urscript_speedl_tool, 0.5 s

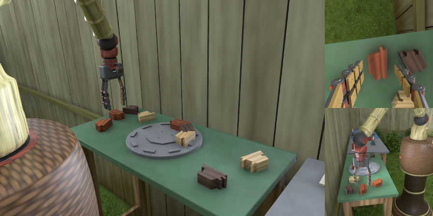R -234 344 1089, 0 100 0, 75 0 66, 68. Base. Camera 416, -2 33 94, 100 5 0

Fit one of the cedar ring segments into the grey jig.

speedl(in_tool([-0.004, -0.007, 0.067, 0.01, 0.01, 0.00]), a=5)
rq_move(174)
set_base([0.000, 0.000, 0.000])
